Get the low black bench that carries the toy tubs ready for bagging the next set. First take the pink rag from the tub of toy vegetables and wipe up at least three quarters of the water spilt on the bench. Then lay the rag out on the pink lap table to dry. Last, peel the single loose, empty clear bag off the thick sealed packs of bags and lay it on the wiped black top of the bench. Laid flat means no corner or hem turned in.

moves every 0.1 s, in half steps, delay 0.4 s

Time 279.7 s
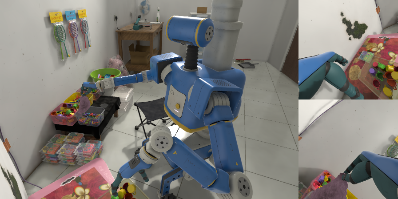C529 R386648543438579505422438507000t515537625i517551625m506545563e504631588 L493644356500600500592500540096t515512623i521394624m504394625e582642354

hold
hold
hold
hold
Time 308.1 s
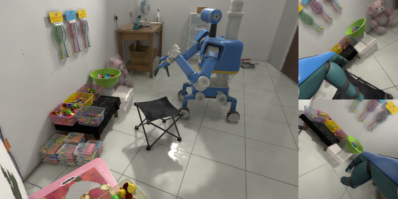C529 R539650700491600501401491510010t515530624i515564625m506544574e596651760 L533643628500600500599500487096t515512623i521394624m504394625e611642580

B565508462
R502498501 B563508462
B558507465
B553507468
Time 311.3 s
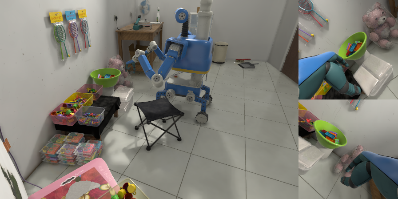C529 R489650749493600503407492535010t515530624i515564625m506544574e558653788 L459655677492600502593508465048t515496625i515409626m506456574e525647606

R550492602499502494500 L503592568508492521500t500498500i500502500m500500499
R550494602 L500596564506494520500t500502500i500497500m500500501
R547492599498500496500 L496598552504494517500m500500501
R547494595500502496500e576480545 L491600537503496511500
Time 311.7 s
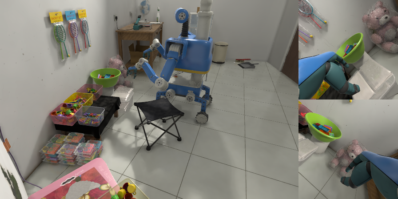C529 R498649769495600501407495535010t515530624i515564625m506544574e571655799 L459673691477597507593524472041t515492624i515415625m506456574e534659613

R542494587500502496500e573468550 L486592519
R533494568e561472538 L486576508501500503500
R524494548e539486520 L489556503
R514496527e519496507 L494530501
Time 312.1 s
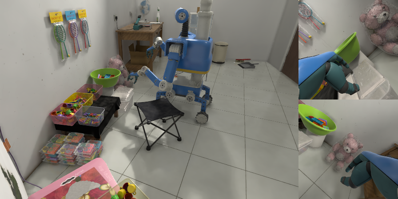C529 R508648789498600500407498536010t515530624i515564625m506544574e586654808 L458693703465593509591536477040t515491624i515416625m506456574e545668624

Re508498503
L498498499
hold
R501498498
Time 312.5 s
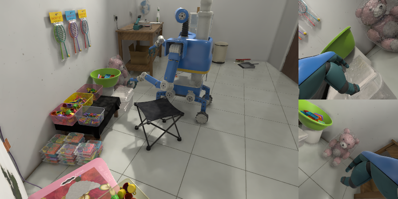C529 R514647802500600500407500537010t515530624i515564625m506544574e599649816 L455708705464593509590537477041t515492624i515415625m506456574e548671630

hold
hold
R501496498 L501496498
L501494498
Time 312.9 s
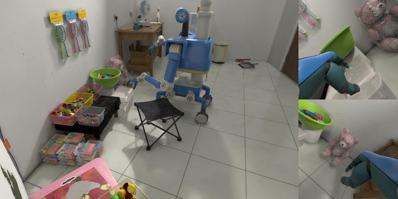C529 R514647803500600500407500537010t515530624i515564625m506544574e599649816 L455708705464593509590537477041t515492624i515415625m506456574e548670630

hold
hold
L500498500
L500500500
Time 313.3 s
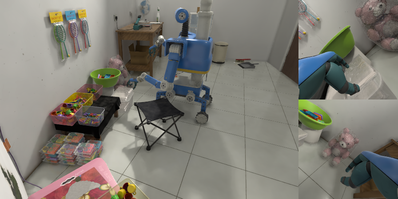C529 R514647802500600500407500537010t515530624i515564625m506544574e599649816 L455708705464593509590537477041t515492624i515415625m506456574e547670630

L499504502
L499508502
L499510502
L500510500
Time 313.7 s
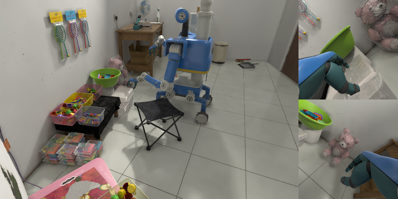C529 R514647802500600500407500537010t515530624i515564625m506544574e599649816 L455708705464593509590537477041t515492624i515415625m506456574e548670629

L500508500
L500508500
L499508502
L499510502
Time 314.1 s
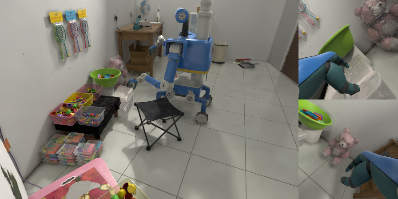C529 R514647802500600500407500537010t515530624i515564625m506544574e599649816 L455710705464593509590537477041t515492624i515415625m506456574e548671630

L499510502
L500510500
L500508500
L500508500
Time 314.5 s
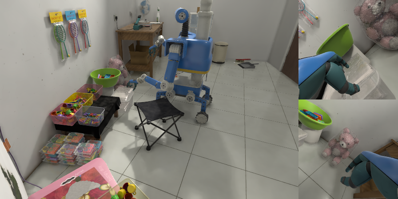C529 R514647802500600500407500537010t515530624i515564625m506544574e599649816 L455712705464593509590537477041t515492624i515415625m506456574e548671631

L500508500e497500498
L500510500
L500510500
L500508500502502501500
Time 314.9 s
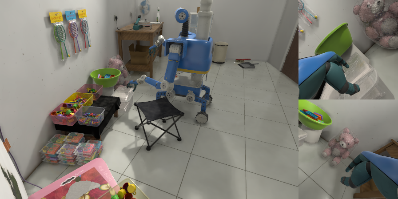C529 R514647802500600500407500537010t515530624i515564625m506544574e599649816 L455715705464593509590537477041t515492624i515415625m506456574e548671632

L500508500
L501510498500500500500
L500510500
L500510500
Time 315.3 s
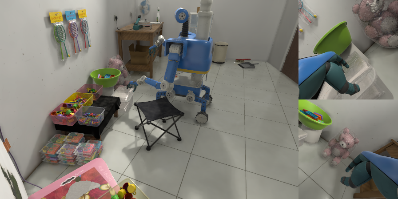C529 R514647802500600500407500537010t515530624i515564625m506544574e599649816 L455717706464593509590537477041t515492624i515415625m506456574e548671632

L500510500
R501498498498500499500 L501510498
R500498500500500500500 L500494500
Li500501500
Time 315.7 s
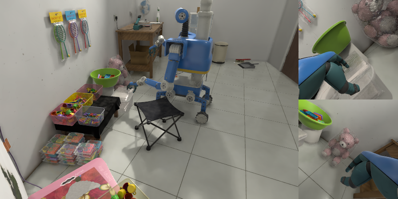C529 R514647802500600500407500537010t515530624i515564625m506544574e599649816 L454719706463593509590538477041t515492624i515415625m506456574e548672633

hold
R501496498
hold
hold
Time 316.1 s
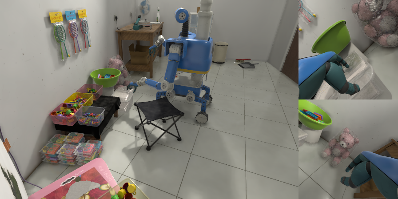C529 R514647802500600500407500537010t515530624i515564625m506544574e599649816 L455720706463593509590538477041t515492624i515414625m506456574e549672633

hold
hold
L501498498
L507500497501500503500
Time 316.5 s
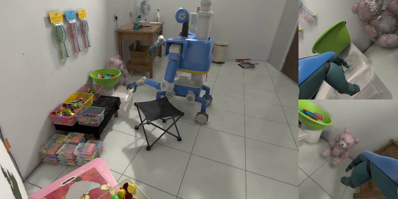C529 R514647802500600500407500537010t515530624i515564625m506544574e599649816 L454720706463593509590538477041t515492624i515415625m506456574e549672633

L512502496501500506500
L515504495502500508500i500501501
L515502495503500511500
L518502494503500511500
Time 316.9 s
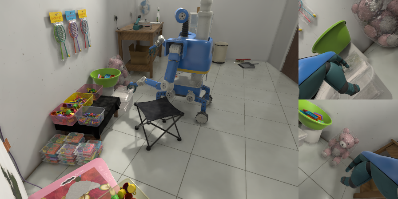C529 R514647802500600500407500537010t515530624i515564625m506544574e599649816 L455720706463592509590538477042t515492624i515414625m506456574e549672633

L518502494503500511500i500503500
L518504494503500511500
L517504496504500509500i500503500
L517504496504500509500i500503500
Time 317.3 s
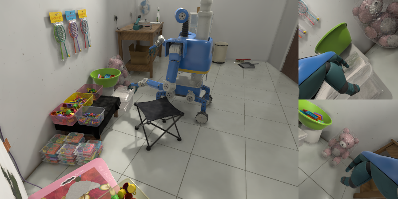C529 R514647802500600500407500537010t515530624i515564625m506544574e599649816 L458720705457590511587545478042t515492624i515413626m506456574e555673633

L517502496503500511500
L517504496503500511500
L517504496503500511500
L512502496i500502499
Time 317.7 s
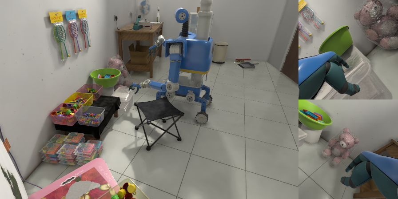C529 R514647802500600500407500537010t515530624i515564625m506544574e599649816 L460721704451586512584550479042t515492624i515414626m506456574e561673634

L507500497502500504500
hold
hold
hold
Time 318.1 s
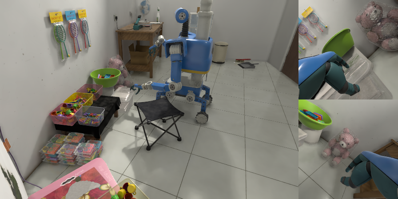C529 R514647802500600500407500537010t515530624i515564625m506544574e599649816 L463722703445582514580557479041t515492624i515416626m506456574e568674637

hold
L500496500t500495500i500507500e491498492
L499496502i500506501e486498489
L496494502e486500492
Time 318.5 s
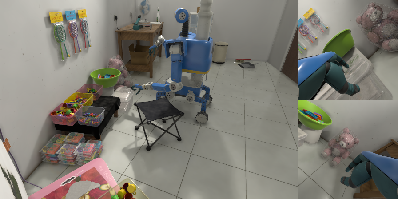C529 R514647802500600500407500537010t515530624i515564625m506544574e599649816 L464722703444582514579558480041t515492624i515416625m506456574e570674638

Lt500496500i500505500e490500496
L496494500i500506500
L494494501t500497500i500506500
L494494501t500496500i500505500
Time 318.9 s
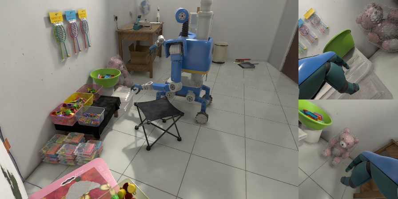C529 R514647802500600500407500537010t515530624i515564625m506544574e599649816 L464722704444582514579558480034t515488624i515421625m506456574e568674636

L494494501t500496500i500506500
L494494501t500496500i500506500
L494494501t500496500i501506500
L494494501t500496500i501507500
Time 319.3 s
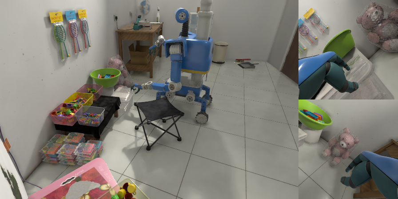C529 R514647802500600500407500537010t515530624i515564625m506544574e599649816 L462721704444582514579558480028t515485624i515426626m506456574e567674636

L494494501t500496500i501507500
L494494501t500496500i500507500
L494494501t499495500i500507499
L497494501t500495500i501508499
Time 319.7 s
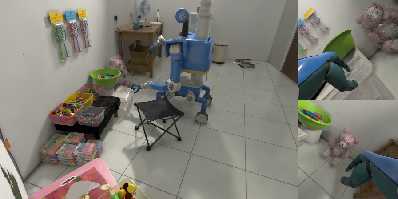C529 R514647802500600500407500537010t515530624i515564625m506544574e599649816 L461720704444582514579558480021t515480624i515432626m506456574e566674636

L500492500t500495500i501507500
L503488499t500495500i501506500
L504486498t500495500i501506500
L504486498t500495500i501507499
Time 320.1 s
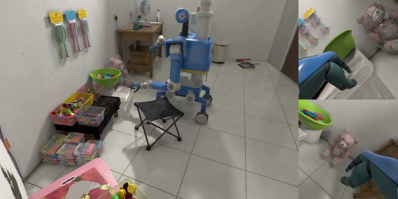C529 R514647802500600500407500537010t515530624i515564625m506544574e599649816 L460719704444582514579558480012t515475624i515439626m506456574e565674636

L506486499t500495500i501506499
L504484500t500495500i501506498
L503484499t500495500i500504499
L501488498t500494500
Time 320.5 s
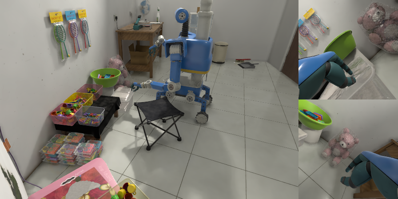C529 R514647802500600500407500537010t515530624i515564625m506544574e599649816 L461717704444582514579557480003t515469624i517446626m506456574e565674635

Lt500493499
L501494498t500493499
L500492500t500495499i500501500
Lt501492498i501505499
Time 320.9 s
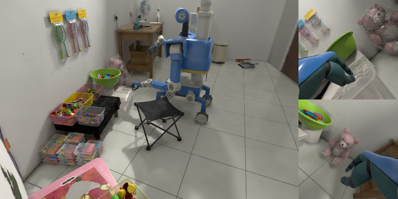C529 R514647802500600500407500537010t515530624i515564625m506544574e599649816 L461715704444582514579557480000t515465625i517451625m506456574e565673634

L500496500t501488496i502510496m500500497
Lt501486495i502512495
Lm500500497
Lm500500497
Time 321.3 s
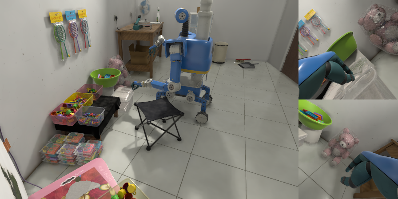C529 R514647802500600500407500537010t515530624i515564625m506544574e599649816 L461714704444582514579557480000t515463625i517449626m506456574e565673633

Lm500500497
Lm500500497
L500494500m500500497
L503478499m500500497
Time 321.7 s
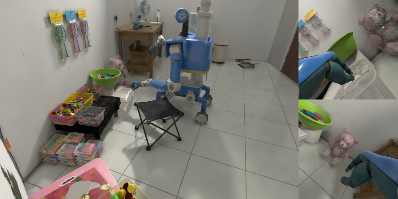C529 R514647802500600500407500537010t515530624i515564625m506544574e599649816 L461714704444582514579558480000t515462625i517448626m506456571e565673633

L506458499m500500497
L507438497m500500497
L507426497m500499498
L508418498m500499498e482492472
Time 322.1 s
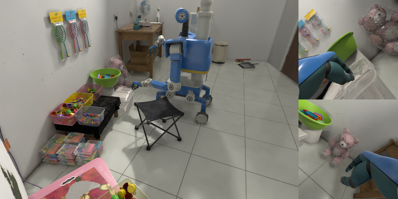C529 R514647802500600500407500537010t515530624i515564625m506544574e599649816 L461713704444582514579557480000t515462625i517448626m507456567e565673633

L508418498
L508416498
L508416498
L507416497
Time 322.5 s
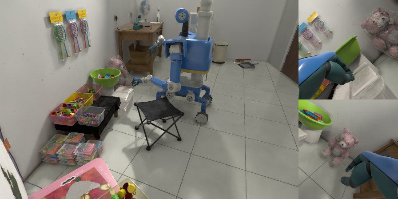C529 R514647802500600500407500537010t515530624i515564625m506544574e599649816 L463701704444582514579557480000t515462625i517448626m507456564e564672629

L507416497e472494492
L508416498e468494494
L508420498
L507428497
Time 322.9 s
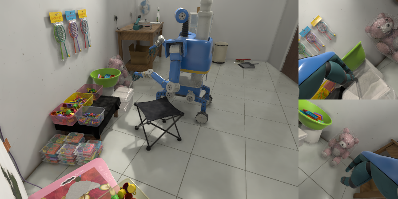C529 R514647802500600500407500537010t515530624i515564625m506544574e599649816 L464685703444582514579557480000t515462625i517448626m507455563e561671625

L506444499
L503468499
L501486498
hold
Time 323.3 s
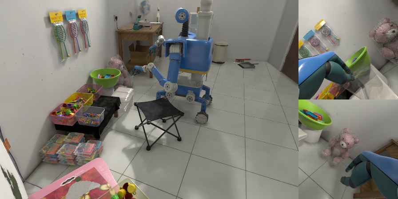C529 R514647802500600500407500537010t515530624i515564625m506544574e599649816 L466669703444582514579557480000t515462625i517448626m507455563e556670624

hold
hold
hold
hold
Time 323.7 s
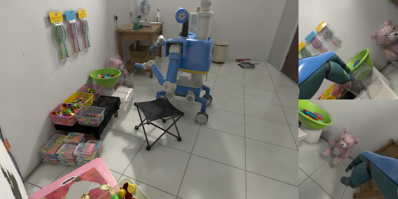C529 R514647802500600500407500537010t515530624i515564625m506544574e599649816 L466663703444582514579557480000t515462625i517448626m507455563e553670624

hold
hold
L485498486
L464498471
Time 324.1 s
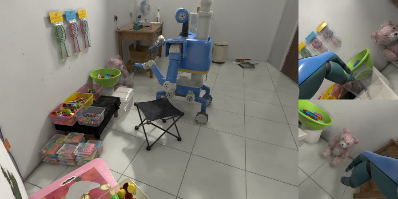C529 R514647802500600500407500537010t515530624i515564625m506544574e599649816 L466663703444582514579557480000t515462625i517448626m507455563e553670624

L441496451
L426494440e460470454
L416494431e456462447
L412494426
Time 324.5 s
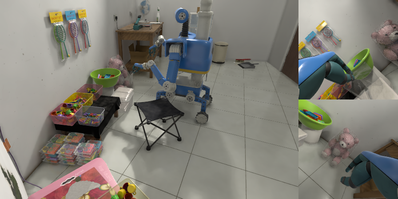C529 R514647802500600500407500537010t515530624i515564625m506544574e599649816 L464663701444582514579557480000t515462625i517448626m507455563e553670624

L410494425
L412494426
L413494425
L418494428500498500500
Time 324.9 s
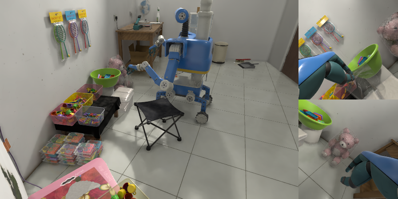C529 R514647802500600500407500537010t515530624i515564625m506544574e599649816 L449663689445582514579557480000t515462625i517448626m507455563e546664615

L432496435499490502500
L448500440499480502500e488498504
L465502443498470503500e498518522
L470502442498464503500
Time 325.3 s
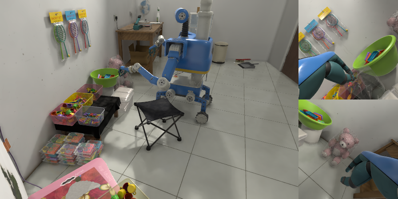C529 R514647802500600500407500537010t515530624i515564625m506544574e599649816 L432662674445582514579557480000t515462625i517448626m507455563e538656606

L472504443500462504500
L473502441499460506500
L473502441497460505500
L473502441497460505500
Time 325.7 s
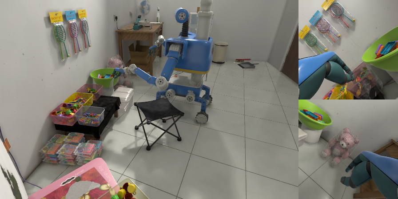C529 R514647802500600500407500537010t515530624i515564625m506544574e599649816 L421663661442581505581558491000t515462625i517448626m507455563e534654606

L471502440498460503500
L470502442498460503500e476506539
L470502442498460503500
L472502443497462505500
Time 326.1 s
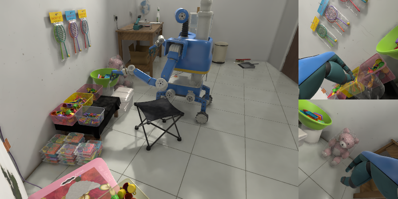C529 R514647802500600500407500537010t515530624i515564625m506544574e599649816 L415664647441579486578561515000t515462625i517448626m507455563e534661617

L471502440497462505500
L471502440498460503500
L470502442500460504500
L470502442500460504500t502487496
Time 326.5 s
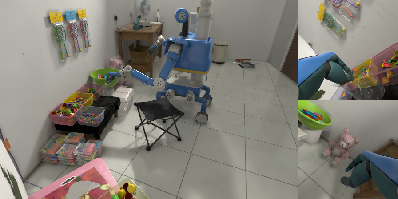C529 R514647802500600500407500537010t515530624i515564625m506544574e599649816 L410665636444578472571562533000t514462625i517448626m507455563e530662623

L470504442497462505500
L472506443498464503500
L473518448498468503500
L476532455499476502500
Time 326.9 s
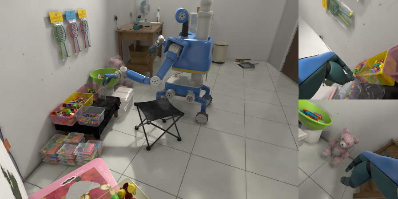C529 R514647802500600500407500537010t515530624i515564625m506544574e599649816 L403666621453576455556565552000t514462625i517448626m507455563e520659633

L485560472499488502500
L494580487
L506588509
L516578524500500500500
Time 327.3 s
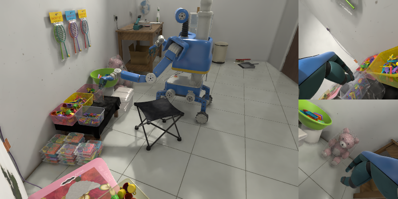C529 R514647802500600500407500537010t515530624i515564625m506544574e599649816 L399669611462575445543567561000t514462625i517448626m507455563e512655637

L524570534
L526564537
L527554536
L524546534
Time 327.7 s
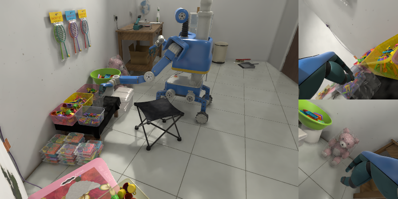C529 R514647802500600500407500537010t515530624i515564625m506544574e599649816 L398685610464574444541567562000t514462625i517448626m507455563e508653640

L522540533
L521536534
L522530530
L519524523
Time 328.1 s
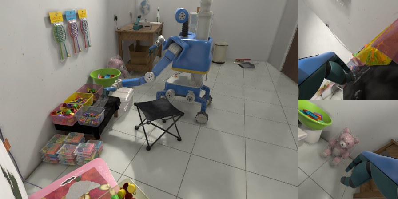C529 R514647802500600500407500537010t515530624i515564625m506544574e599649816 L403698617464574443540567562000t514462625i517448626m507455563e510655645

L510514514
L504504505
hold
hold
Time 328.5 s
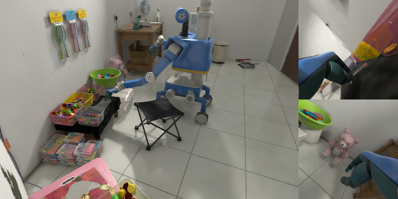C529 R514647802500600500407500537010t515530624i515564625m506544574e599649816 L408706624464574444541567562000t514462625i517448626m507455563e512657649

hold
Lt502489496i502511496m500500501
Lt501497498i500502499m500501505
Lt501506499i499491500m500501509
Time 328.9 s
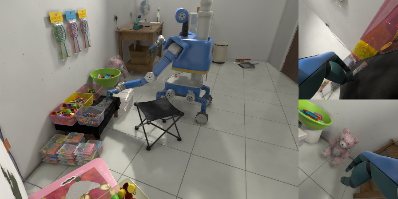C529 R514647802500600500407500537010t515530624i515564625m506544574e599649816 L408707624464574443541567562000t514462625i517448626m507455563e512657650

Lt501508500i499487500m500499508
Lt500509500i498487500m500500506
Lt500505500i499493500m500501503
Lt500502500m500500501
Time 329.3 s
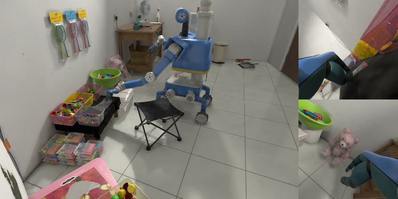C529 R514647802500600500407500537010t515530624i515564625m506544574e599649816 L408707624464574444541567562000t515463624i516447625m507456567e512657650

Lm500500501
hold
hold
L506496506
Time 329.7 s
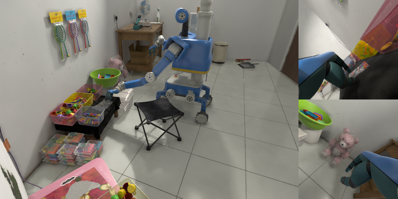C529 R514647802500600500407500537010t515530624i515564625m506544574e599649816 L408707624464574444541567562009t515471624i515436625m507456573e512657650

L513496517
L520496529
L523494535
L524488534501500498500
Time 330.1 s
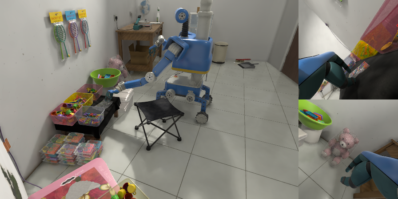C529 R514647802500600500407500537010t515530624i515564625m506544574e599649816 L408707624464574444541567562010t515471624i515435625m507456574e512657650

L523482531504502498500
L518468528510504495500
L514450518517508487500e532520480
L510434514523510481500e526514476
